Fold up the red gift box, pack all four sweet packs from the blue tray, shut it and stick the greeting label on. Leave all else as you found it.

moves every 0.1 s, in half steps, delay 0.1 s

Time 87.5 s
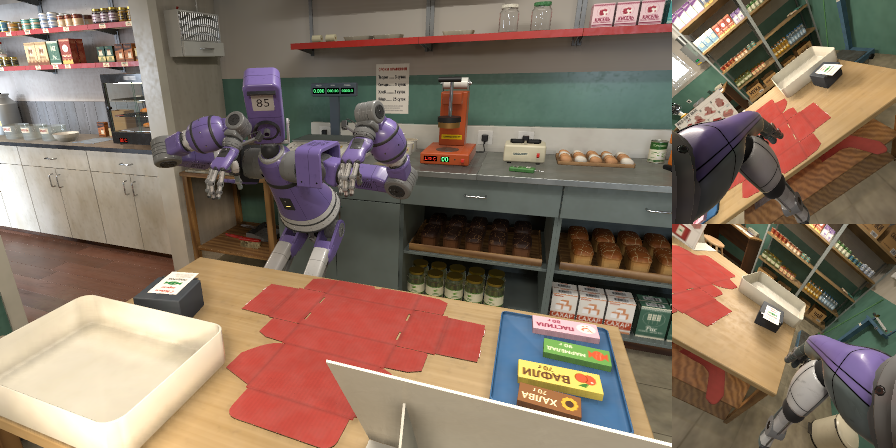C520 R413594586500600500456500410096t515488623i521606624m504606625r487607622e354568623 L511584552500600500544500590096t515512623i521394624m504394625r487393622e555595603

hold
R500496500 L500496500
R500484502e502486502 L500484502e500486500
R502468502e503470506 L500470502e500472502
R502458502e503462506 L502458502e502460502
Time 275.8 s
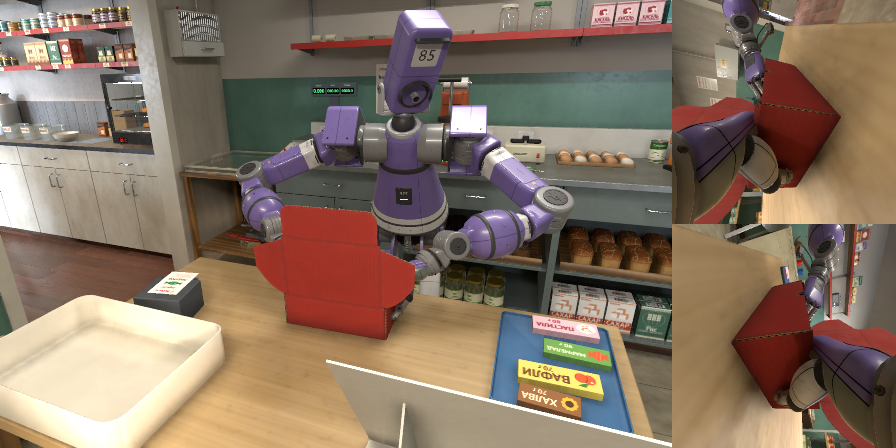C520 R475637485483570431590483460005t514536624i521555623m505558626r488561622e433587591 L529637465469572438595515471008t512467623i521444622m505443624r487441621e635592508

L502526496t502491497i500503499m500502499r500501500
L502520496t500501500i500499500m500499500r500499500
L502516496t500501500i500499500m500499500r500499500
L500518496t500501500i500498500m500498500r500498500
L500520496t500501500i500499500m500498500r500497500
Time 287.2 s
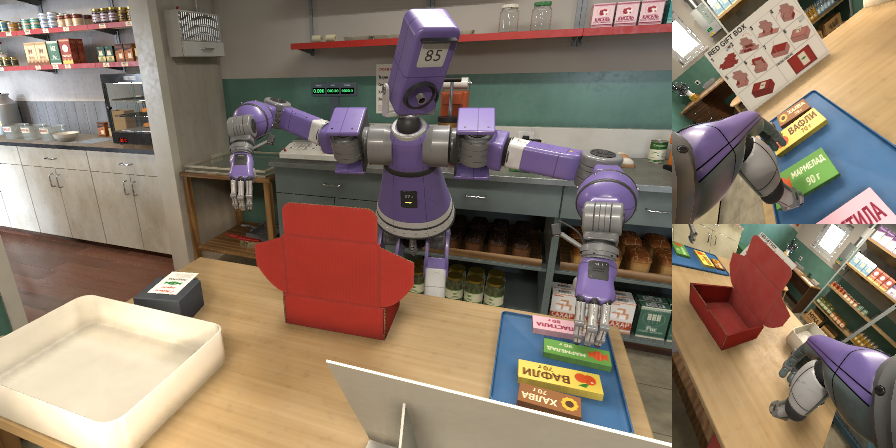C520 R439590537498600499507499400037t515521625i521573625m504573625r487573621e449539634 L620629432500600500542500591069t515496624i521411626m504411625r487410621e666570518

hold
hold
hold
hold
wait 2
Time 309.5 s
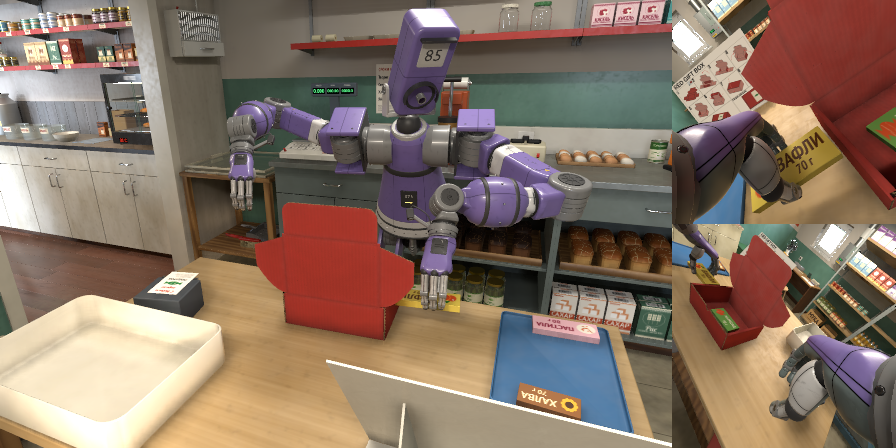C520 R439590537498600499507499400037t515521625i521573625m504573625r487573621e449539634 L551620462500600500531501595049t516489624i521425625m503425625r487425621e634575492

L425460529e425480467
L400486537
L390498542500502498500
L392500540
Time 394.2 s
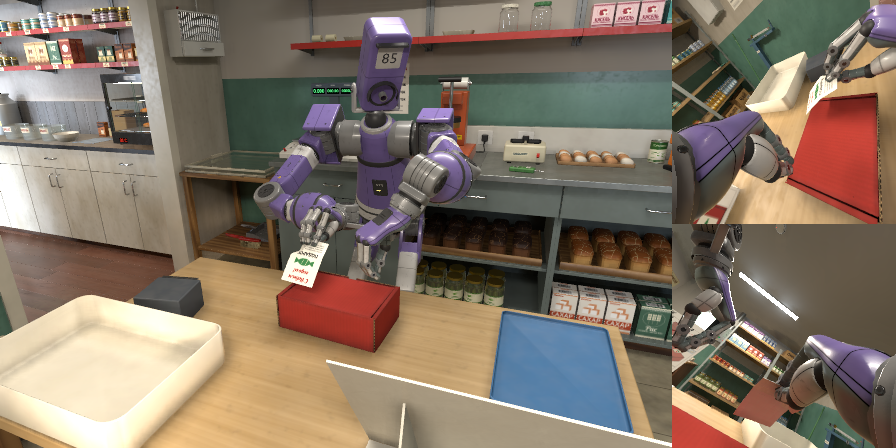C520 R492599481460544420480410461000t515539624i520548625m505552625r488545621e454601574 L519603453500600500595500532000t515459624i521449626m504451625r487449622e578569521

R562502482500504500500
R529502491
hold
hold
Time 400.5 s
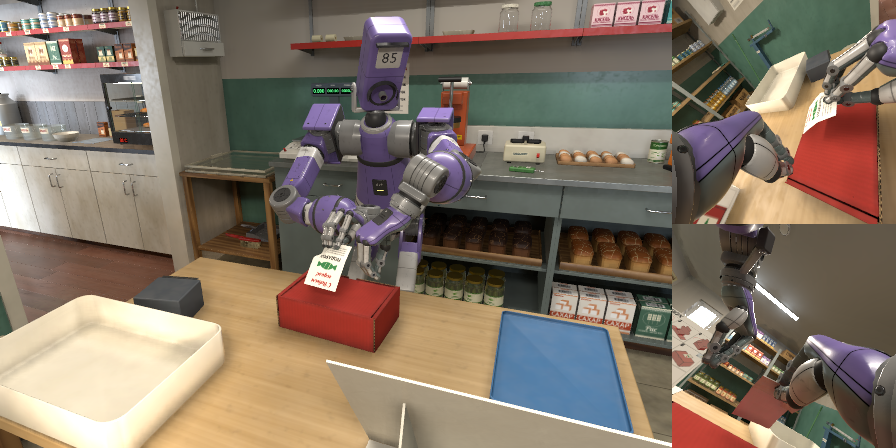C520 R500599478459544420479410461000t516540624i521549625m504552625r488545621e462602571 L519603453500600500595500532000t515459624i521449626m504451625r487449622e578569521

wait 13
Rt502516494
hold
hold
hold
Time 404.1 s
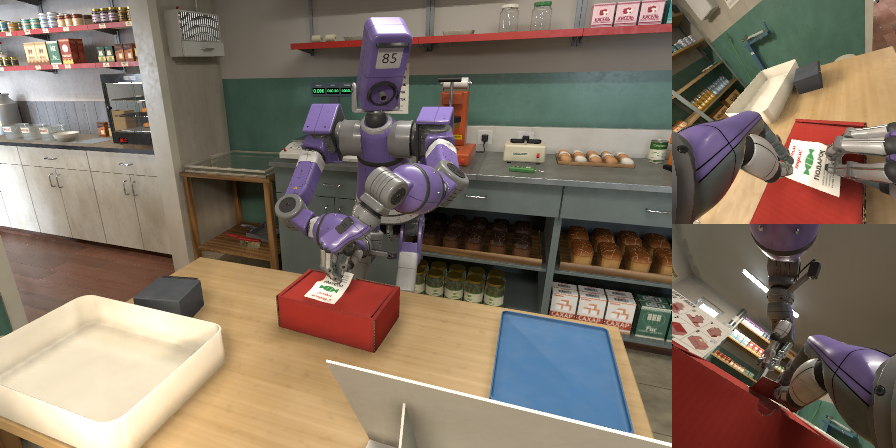C520 R501618483458544421479410461000t516540624i521549625m504552625r488546621e465611576 L497612468498600509595500531000t515459624i521449626m504451625r487449622e570577523

L475548512
L492538503
L500536502
L502534500t500496499
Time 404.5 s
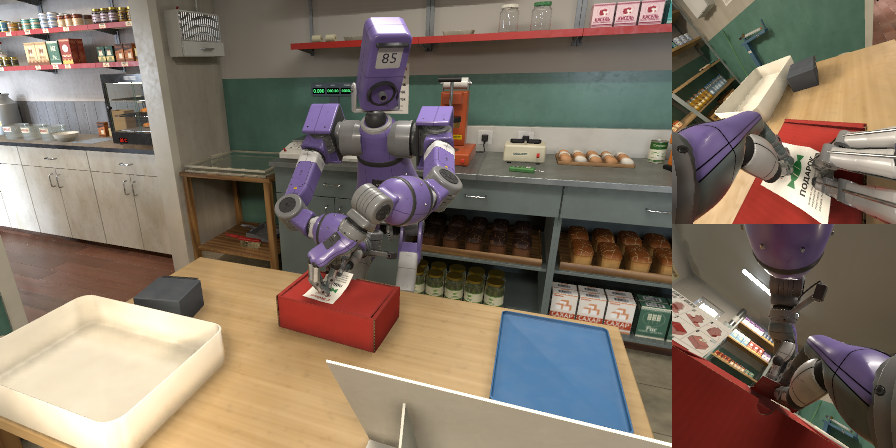C520 R500619483458544421479410461000t515539624i521550625m505551624r488546621e465611576 L493621470497600508595500531000t515459624i521449626m504451625r487449622e568581524

Rm500498499r500498499 L502534500t501491497i499506498m500502499
Lt501484494i499510496m501503498
Lt501483493i499511495m501503498
Rm500499499r501496498 L500532500
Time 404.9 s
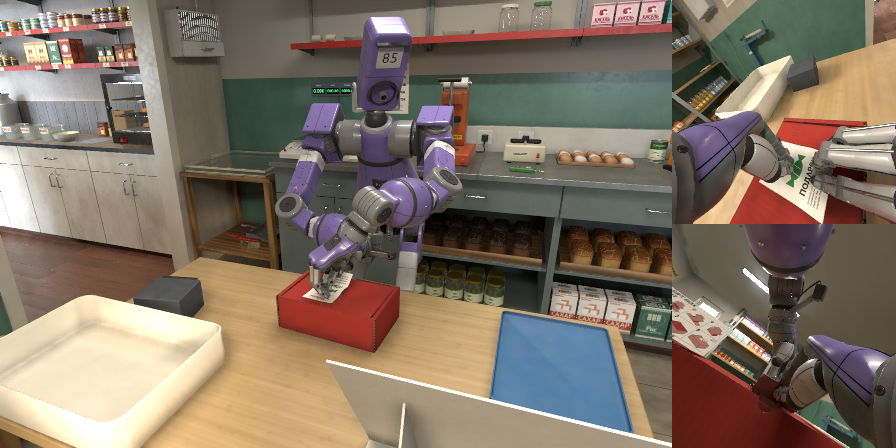C520 R500619483458544421479410461000t515538624i521549625m505550624r487547622e465611576 L493621470497600508595500531000t516458624i522450626m504452624r487449622e568581524

Rt501513496i500499500m500499500r501497499
R502494500502498498500t500505499m500499500r500499500 Lt501485494
R502490500506498497500t500499500i500501500m500501500r500501500
R502490498508500497500i500501500
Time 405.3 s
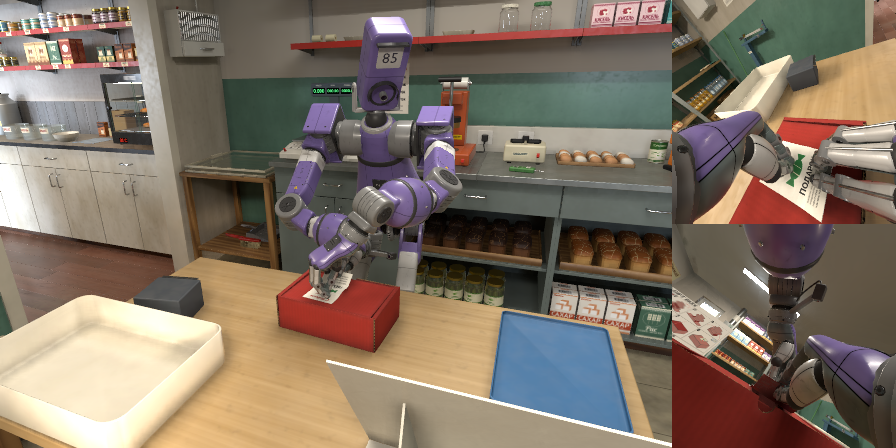C520 R500619483459546421479411459000t515537625i521550625m505550624r487548622e464610576 L493621470497600508595500531000t516458624i522450625m505452624r487449622e568581524

R502490498509500495500t500499499i500503501m500503500r500502500
R502490500507500495500t500500499i500506502m500503500r500503500
R500492500509500495500t500498499i500510501m500507500r500508500e495490493
R502492500519500490500t500494499i500515501m500511501r500515500
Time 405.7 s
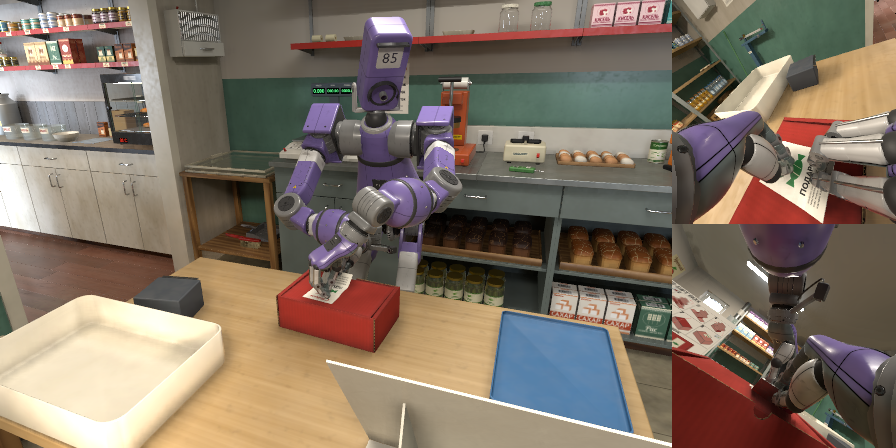C520 R500617484460552424476414454007t515531625i521552626m505554624r487550622e464609575 L493621470497600508595500531000t516458624i522450625m505452624r487449622e568581524

R504492502528500484500t500494498i500511499
R505492507532500483500t499496498i500507499r500509500
R511490513532498485500m500502500
R514486521527498486500
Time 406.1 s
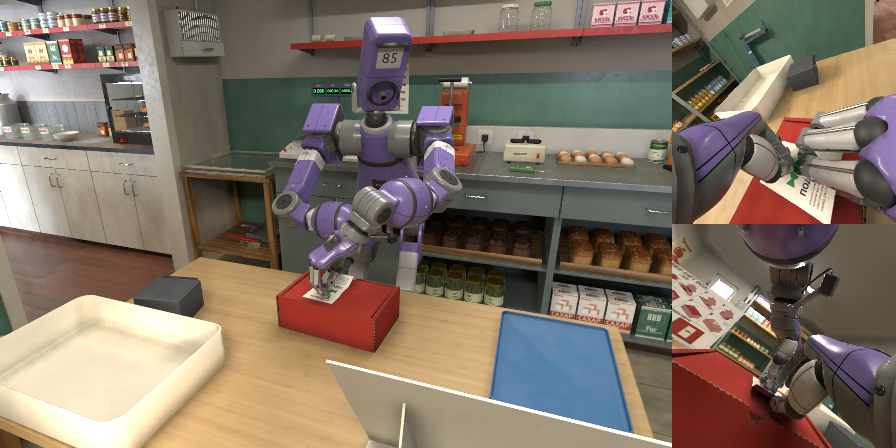C520 R500618484465569436467428439023t516525624i521564625m505564625r487565622e463608574 L492621470497600508595500531000t516458623i522451625m505453623r488450621e567581524

R518486524521498488500
R514490517513498491500t498499500r501500500
Re498494496
Rt499500500
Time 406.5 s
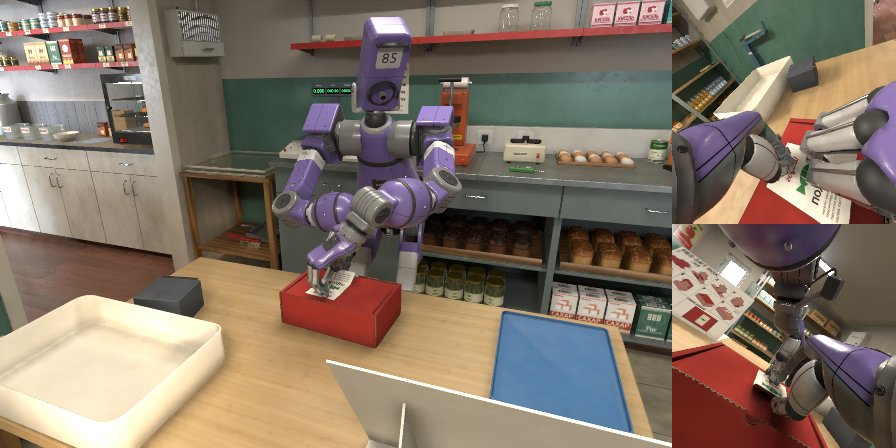C520 R503616488471579445463438431024t515525623i521565625m504564625r487566622e464607574 L492621470496600508595501531000t515457623i522451625m505453623r488450621e567581524

Rt500503501
Rt501504501
hold
R499502494
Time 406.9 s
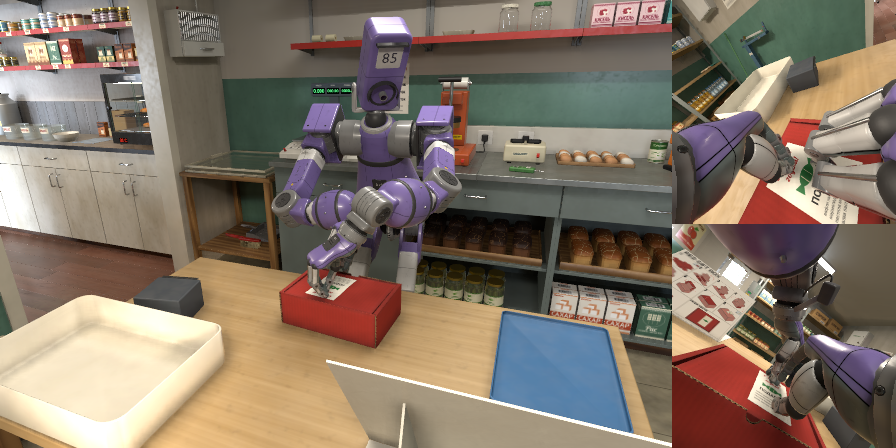C520 R503616489471579445463438430022t515528624i521565625m504564625r488566622e463607573 L492621470496600508595501531000t515457623i522451625m505453623r488450621e568581524

R497504492
hold
hold
hold
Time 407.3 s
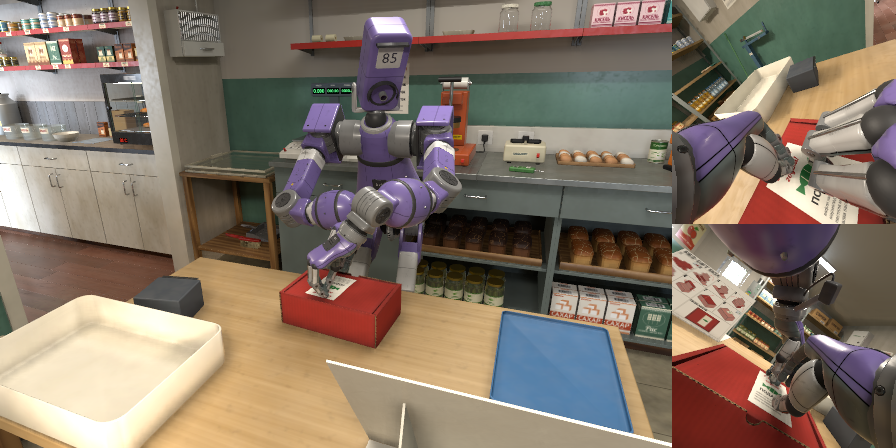C520 R503616488471579445463438430021t515529624i521565625m504564625r488566622e463607573 L492621470496600508595501531000t515457623i522451625m505453623r488450621e568581524

R487500509498500502500 L517524514
R472498522494500503500 L529518531500502498500
R461494537491500505500 L539516540
R454492546489500505500e446502537 L542514542i498510496
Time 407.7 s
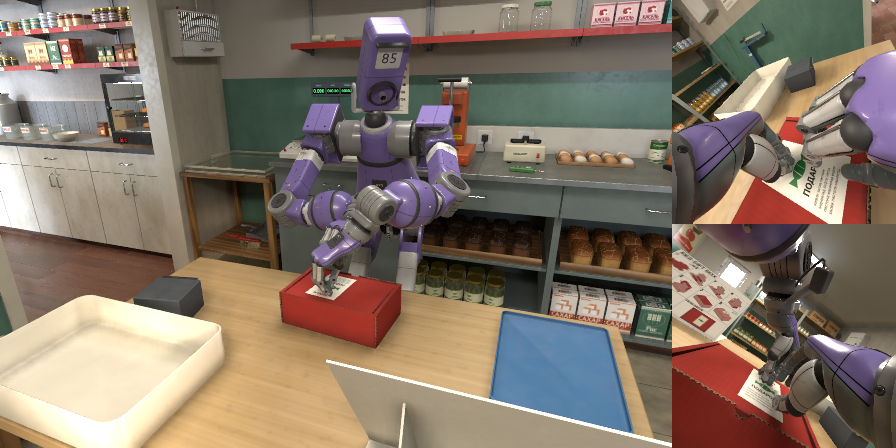C520 R498615492470576442465435433021t515529624i521565625m504564625r488566622e458608577 L496621475496600507595502530000t515456623i522450625m505452623r487449621e577585524

R447492551487500507500e440500545 L540514546
R445492549487500507500e442498547 L532514547
R442492547489500505500e441496551 L522514548
R440492541496498504500e441488553 L506514547
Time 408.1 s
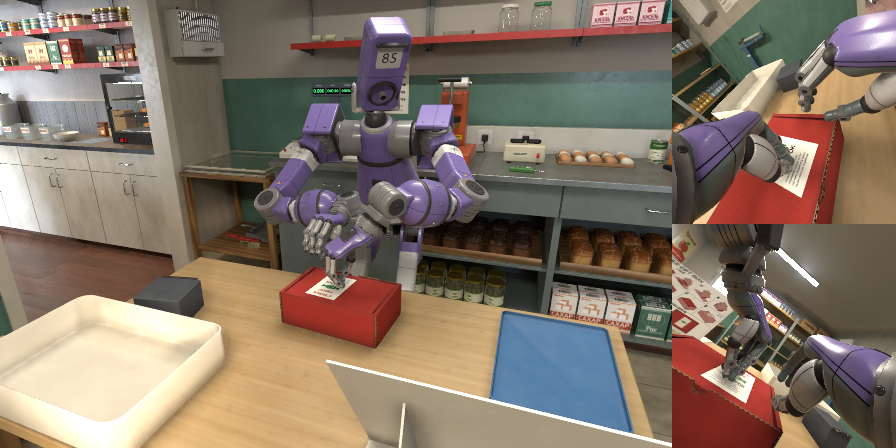C520 R486613503467569436468428439021t515529624i521565625m504564625r488566622e445608588 L502622484496600507595502530000t515456623i522449625m505452624r487449621e588589526

R433490530502494502500e435476554 L482512541t501490496i498508497m500501500
R430490518510492497500e435464550 L464512525t500499499i499502499m499499501
R431490506519490494500e440456545 L458510498t500500499i500501500m499498501
R434490496521488492500e446450539 L462510472t501492497i500504498m499500500
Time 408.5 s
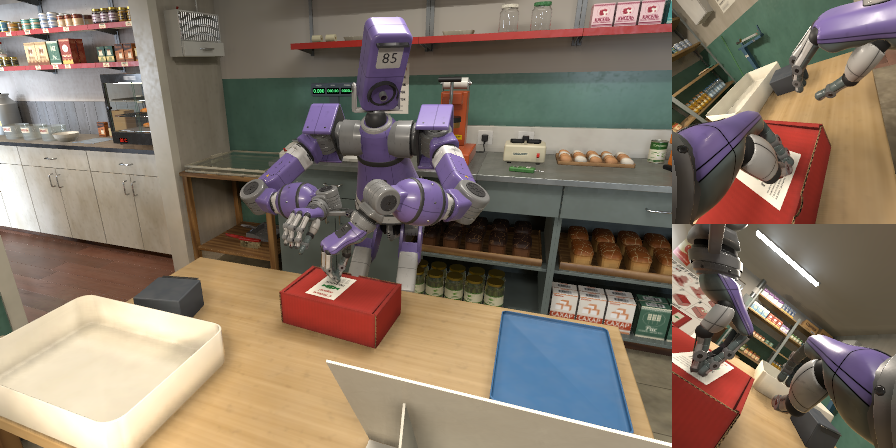C520 R472611508472574439471432432021t515529624i521565625m504564625r488566622e431601599 L497622489496600508595501530000t514459624i521451625m504453623r487449621e585590526

R437492490523488492500e453448534 L470510455t502485495i499508497m500501500
R439494490523488492500e459448530 L474508449t502484494
R443494491523488492500 L475508447t502484494i498509496
R439492490523488492500 L477508448500500498500
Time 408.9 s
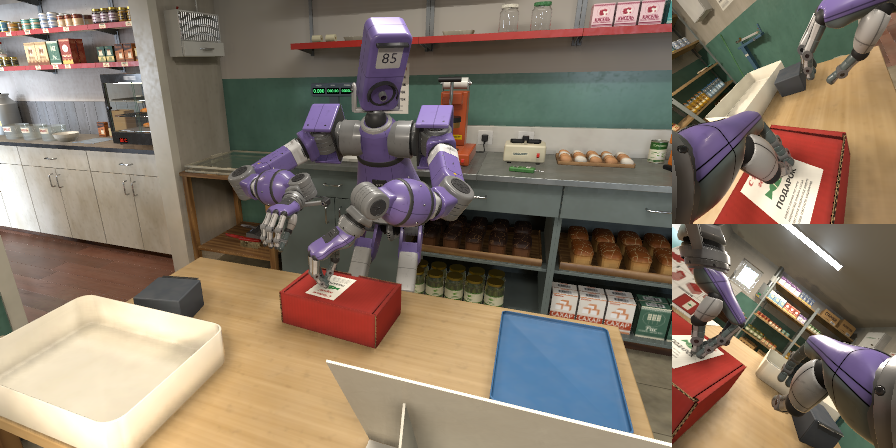C520 R459609507481584450474446420021t515529624i521565625m504564625r488566622e422590606 L490621479497600508595501530000t514458623i521451625m504453623r488450621e573586525

R441492491523490490500 L492510451
R441492491523490490500 L510510455m500501499
R449494489521490492500 L530510461
R457494490517490493500 L541510468
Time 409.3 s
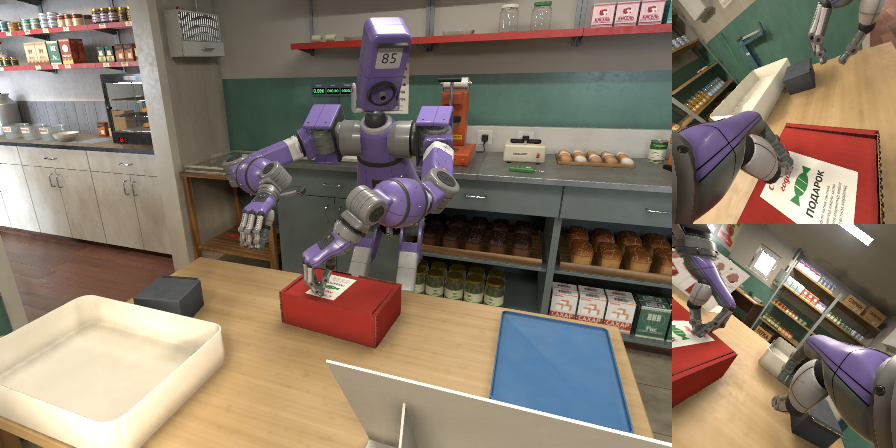C520 R447608505490592463478462410021t515529624i521565625m504564625r488566622e418581609 L491621471497600509596500529000t514457623i520450625m504452623r487449621e566581524

R476498494 L532512479
R490500499 L517512491
hold
hold
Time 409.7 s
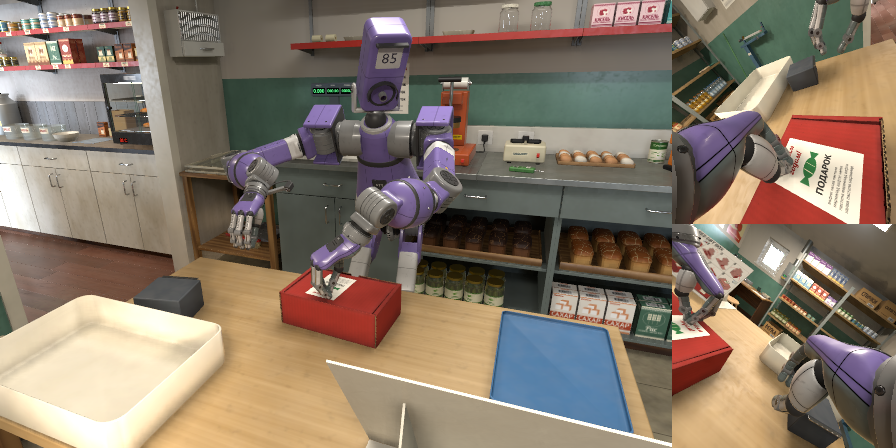C520 R444607505492594466480465408021t515529624i521565625m504564625r488566622e417579610 L494621469497600508596501530000t514456623i520449625m503452624r487449621e568581524

hold
Lt503490497i500509497m501502500
R502500500 Lt501499499i501503499m500499501
R504500500 Lt501500499i501502499
Lm500498501
hold
